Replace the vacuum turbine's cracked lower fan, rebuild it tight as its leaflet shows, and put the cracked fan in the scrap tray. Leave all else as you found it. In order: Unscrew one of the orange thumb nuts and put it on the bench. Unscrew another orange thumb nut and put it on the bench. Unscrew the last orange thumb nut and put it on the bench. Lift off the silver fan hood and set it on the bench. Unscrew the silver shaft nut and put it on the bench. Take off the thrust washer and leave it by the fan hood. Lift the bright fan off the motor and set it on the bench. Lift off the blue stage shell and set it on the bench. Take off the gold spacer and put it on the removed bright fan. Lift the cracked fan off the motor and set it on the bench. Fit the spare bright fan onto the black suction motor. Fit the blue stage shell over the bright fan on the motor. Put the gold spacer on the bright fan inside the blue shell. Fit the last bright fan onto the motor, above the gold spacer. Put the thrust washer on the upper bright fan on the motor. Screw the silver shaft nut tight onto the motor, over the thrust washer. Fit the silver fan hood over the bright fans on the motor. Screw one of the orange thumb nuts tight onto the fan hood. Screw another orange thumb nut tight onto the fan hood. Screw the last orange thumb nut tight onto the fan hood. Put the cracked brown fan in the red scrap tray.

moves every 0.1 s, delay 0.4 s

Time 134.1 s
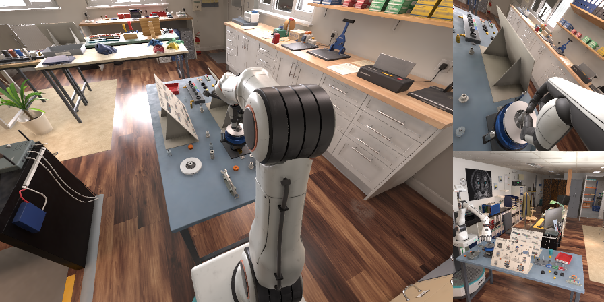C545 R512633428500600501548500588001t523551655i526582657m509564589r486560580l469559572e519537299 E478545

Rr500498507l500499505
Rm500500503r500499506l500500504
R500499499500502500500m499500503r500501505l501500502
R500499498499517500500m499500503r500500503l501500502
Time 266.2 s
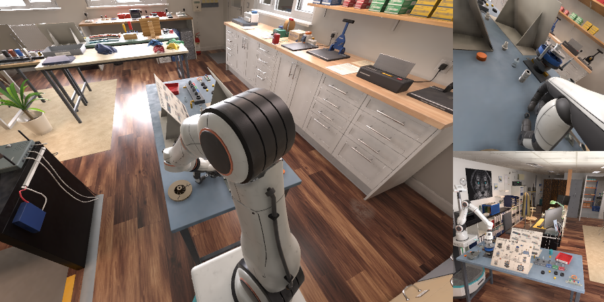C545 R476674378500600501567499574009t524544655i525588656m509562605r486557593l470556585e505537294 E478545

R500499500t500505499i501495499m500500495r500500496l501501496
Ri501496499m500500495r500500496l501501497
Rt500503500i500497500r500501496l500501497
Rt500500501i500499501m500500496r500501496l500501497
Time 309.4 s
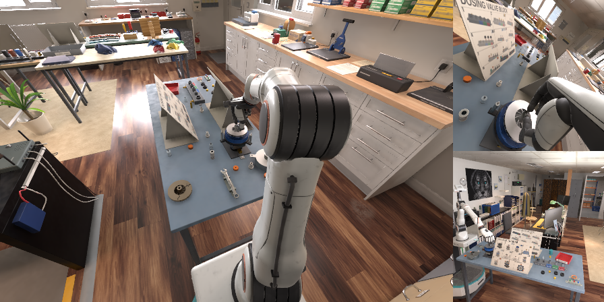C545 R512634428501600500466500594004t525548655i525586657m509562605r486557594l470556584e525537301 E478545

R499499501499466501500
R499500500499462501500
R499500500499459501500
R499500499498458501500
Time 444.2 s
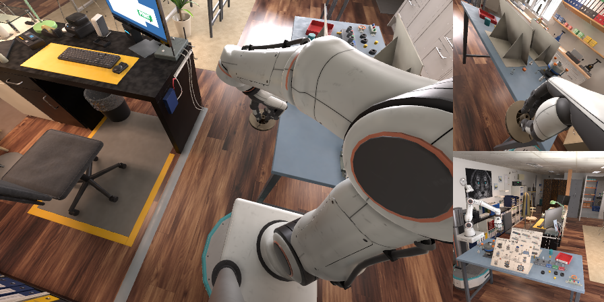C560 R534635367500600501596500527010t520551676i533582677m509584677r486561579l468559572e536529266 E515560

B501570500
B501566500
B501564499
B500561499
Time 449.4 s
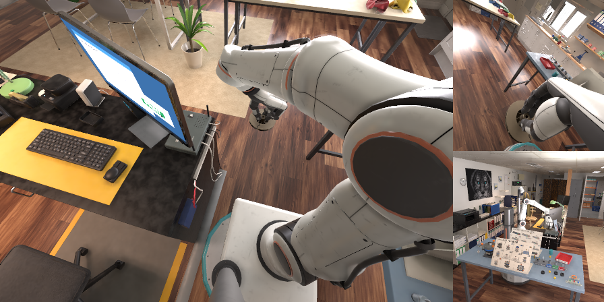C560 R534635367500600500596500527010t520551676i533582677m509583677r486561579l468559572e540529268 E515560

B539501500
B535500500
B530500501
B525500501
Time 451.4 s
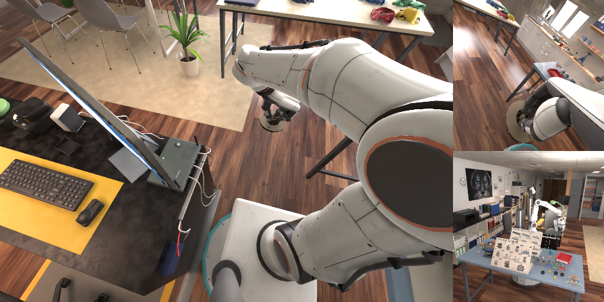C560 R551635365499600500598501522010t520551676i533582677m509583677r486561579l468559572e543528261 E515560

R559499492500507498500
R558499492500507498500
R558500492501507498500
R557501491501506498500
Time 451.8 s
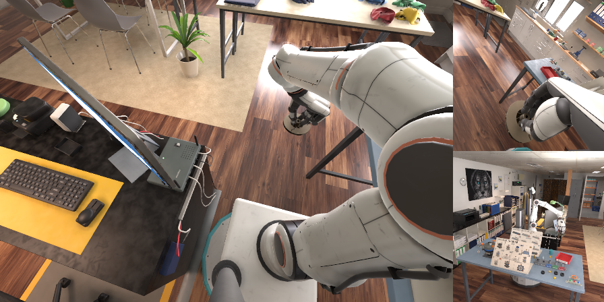C560 R576636362498600500599502513010t520551676i533582677m509583677r486561579l468559572e545528259 E515560

R557500491500506498500
R558499491500507498500
R558500492500507498500
R557500492500506498500
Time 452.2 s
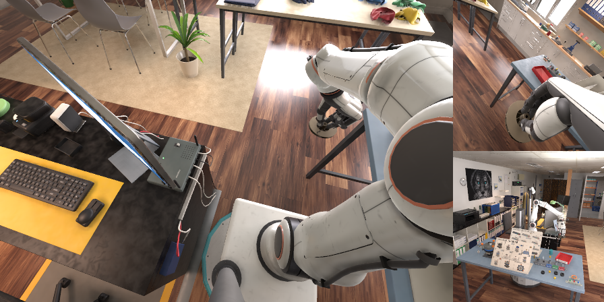C560 R601636359498600500600502503010t520551676i533582677m509583677r486561579l468559572e547528262 E515560

R557500492500506498500
R558500491500507498500
R558500491500507498500
R557500492500506498500
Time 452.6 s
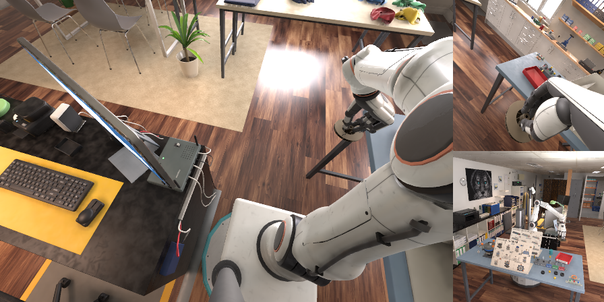C560 R626637356498600500600502493010t520551676i533582677m509583677r486561579l468559572e553530269 E515560

R557500492500506498500
R557500492500507498500
R557500492501507498500
R557500492501506498500
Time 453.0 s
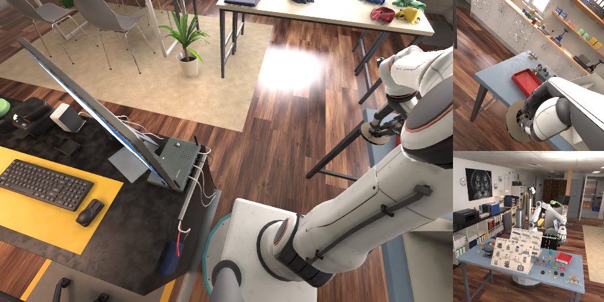C560 R651637352498600500599502484010t520551676i533582677m509583677r486561579l468559572e564533277 E515560

R557500491500506498500
R551499492500506498500
R545500493500505498500
R535501495500504498500
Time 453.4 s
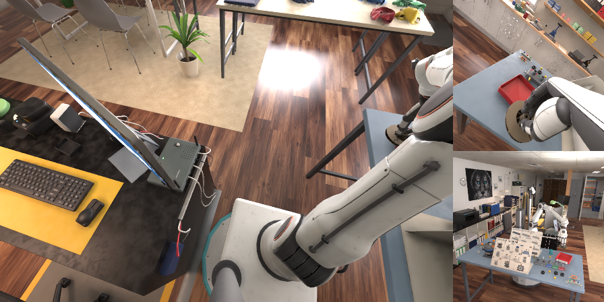C560 R676638349498600500597502474010t520551676i533582677m509583677r486561579l468559572e577540284 E515560

R526504497500503498500
R514508499
R506511499
R501507499
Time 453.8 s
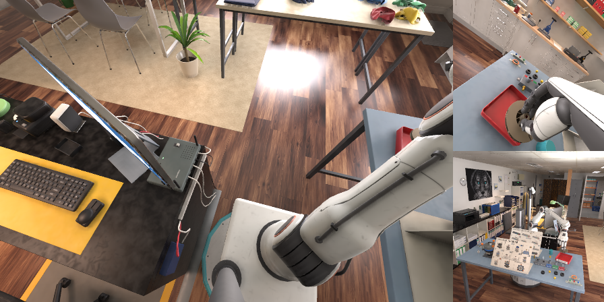C560 R697638346498600500594502466010t520551676i533582677m509583677r486561579l468559572e589549289 E515560

hold
R499498500
hold
hold
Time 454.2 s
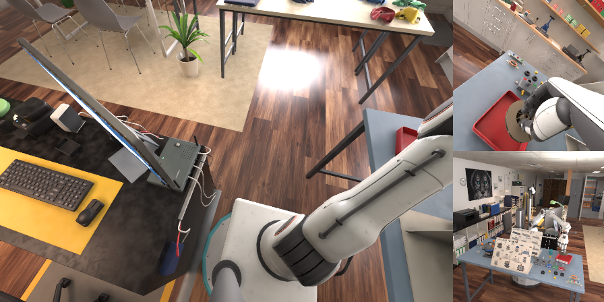C560 R703642345499600500594501465010t520551676i533582677m509583677r486561579l468559572e593553290 E515560

hold
R498498499
R497497499
Rt505518494
hold
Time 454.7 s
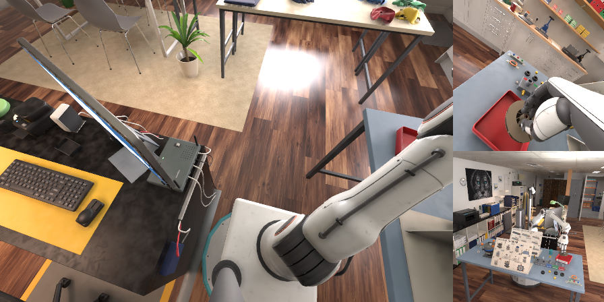C560 R704643346500600500594500465010t520551676i533582677m509583677r486561579l468559572e593553290 E515560

hold
R502506504
R504515509
R503523508
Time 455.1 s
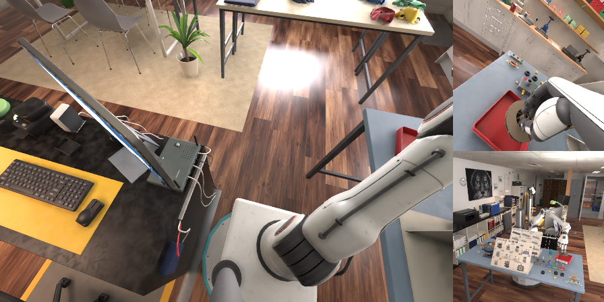C560 R703642346500600500594500465010t521551676i533582677m509583677r486561579l468559572e592552290 E515560

R502525504
R500524501
R499521500
R498516499
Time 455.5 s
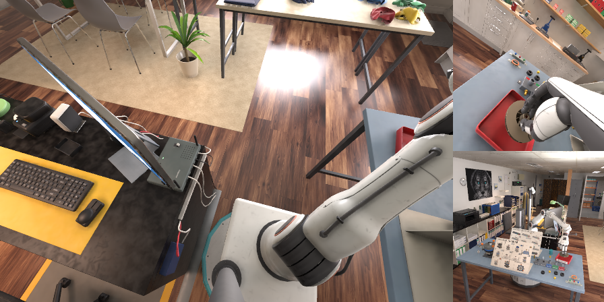C560 R705649348499600500594501465010t521551676i533582677m509583677r486561579l468559572e595556293 E515560

R499510499
R499504499
hold
Rt503518494
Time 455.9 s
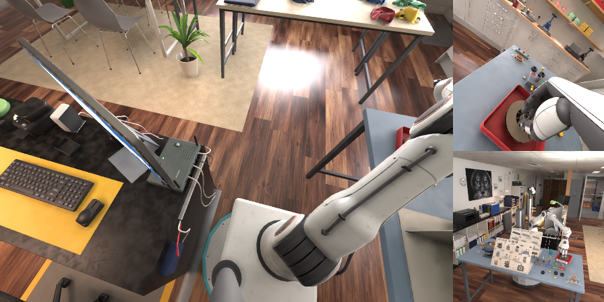C560 R705658349499600500594500465010t521551676i533582677m509583677r486561579l468559572e597559294 E515560

hold
Rt502513496i499492498m500494498
Rt501505499i500497499m500498499
Rt500499500i500501500m500501500
Rt500499500i499502500m500501500
Rt500498500i499502500m500502500
Rt500498500i500502500m500502500
Rt500494500i500505500m500505500r500499502l500499502
Rt500492500i500506500m500506500l500500504
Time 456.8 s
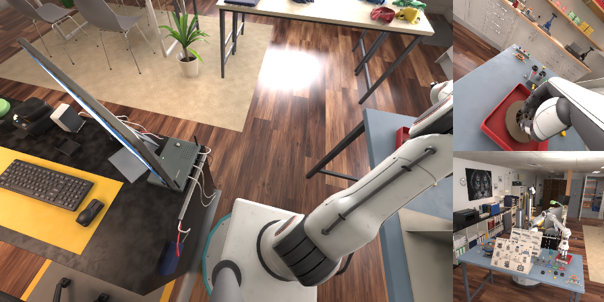C560 R705659349500600500594500465013t521550676i534583678m509584677r486561579l468559572e597559295 E515560

Rt500491501i500506500m500504500r500497508l501498505
Rt500493501i501505500r500498505l502497508
Rt501494502i501504501r500498509l501498505
Ri500500501r500499507l500500504
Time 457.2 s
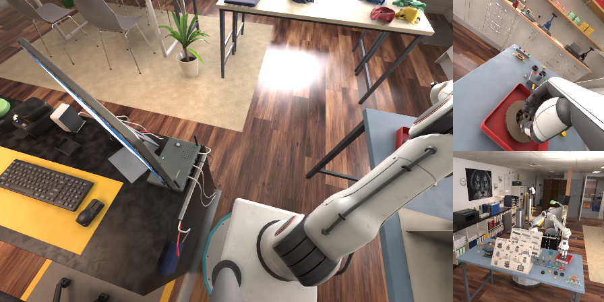C560 R705659349500600500594500465022t521546675i533588677m509589677r486561581l468559574e597559295 E515560

Rr500499506l500500502
Rl501499503
Ri500499500r500500502
R498500500t500495500i500502499m500503500
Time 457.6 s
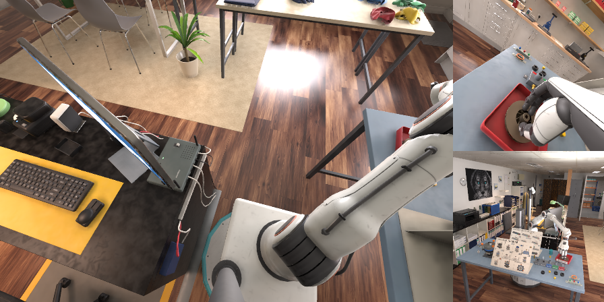C560 R705659349500600500594500465030t521541677i534594678m509591677r486558590l469557581e597559295 E515560

R498492500t500488500i500508499m500509500
R498483499t500481500i500514500m500514501
R499472499t500488499i500513500m500513500
R498467499t500496499m500508500
R495466499t500502500
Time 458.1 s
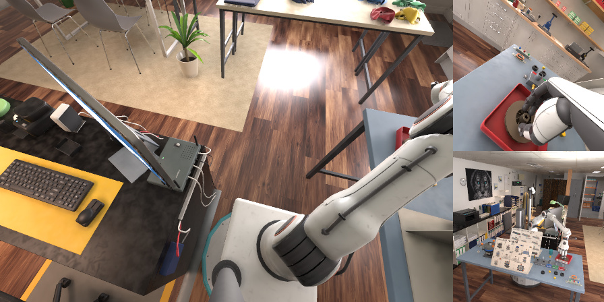C560 R705659349499600500594501465034t522538677i533593678m509593677r486557594l470556584e597559294 E515560

R490466499
R481466499
R472464499
R467462499500501500500
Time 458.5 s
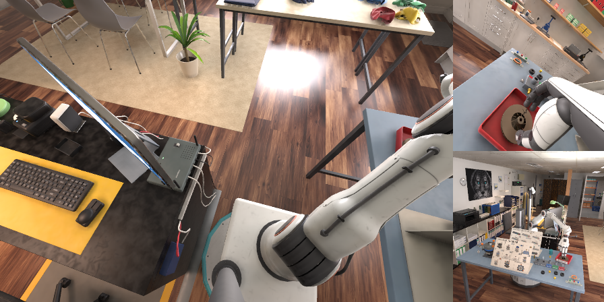C560 R704647349500600500594500465061t522524676i533607678m509607678r486557594l470556584e594555292 E515560

R463460499
R462460499
R462460498
R465463498
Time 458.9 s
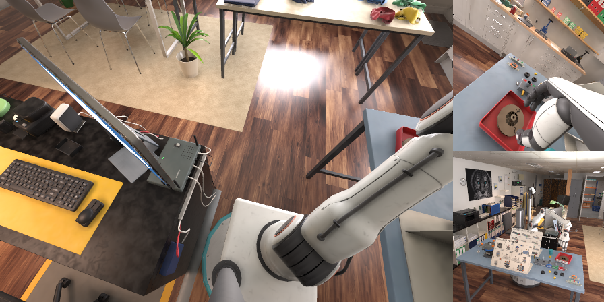C560 R695632348500600500593500465060t522526677i533607678m509607678r486557594l470556584e584546288 E515560

R469468499
R478476499
R485485499
R493493499
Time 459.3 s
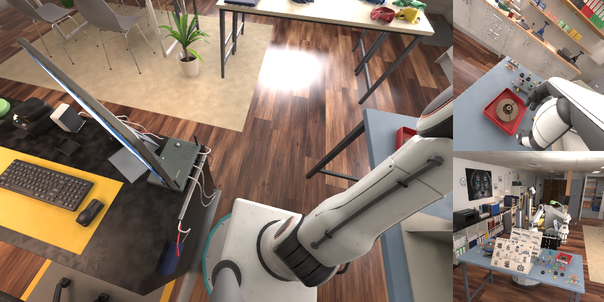C560 R680615348501600501593499464060t522526677i533607678m509607678r486557594l470556584e573537281 E515560

hold
hold
R499499499
hold
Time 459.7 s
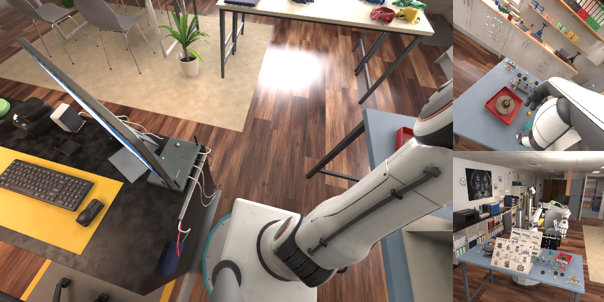C560 R671606348501600500593500464060t522526677i533607678m509607678r486557594l470556584e569535279 E515560

R499499499
hold
hold
hold
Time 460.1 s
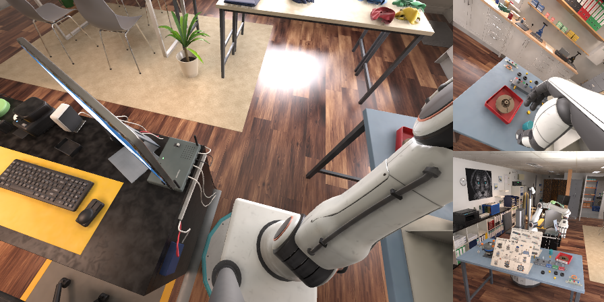C560 R671606348500600500593500464060t522526677i533607678m509607678r486557594l470556584e569535279 E515560

hold
hold
hold
hold
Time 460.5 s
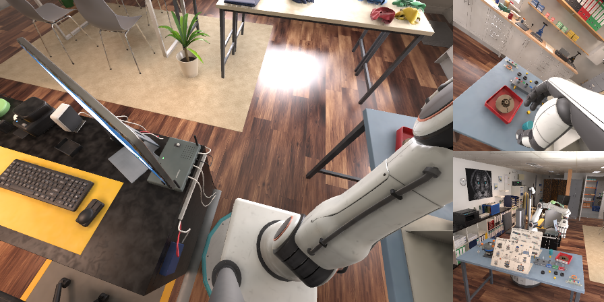C560 R671606348500600500593500464060t522526677i533607678m509607678r486557594l470556584e569535279 E515560

hold
hold
hold
hold
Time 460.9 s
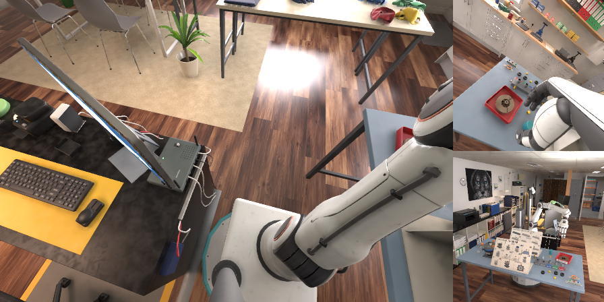C560 R671606348500600500593500464060t522526677i533607678m509607678r486557594l470556584e569535279 E515560

done
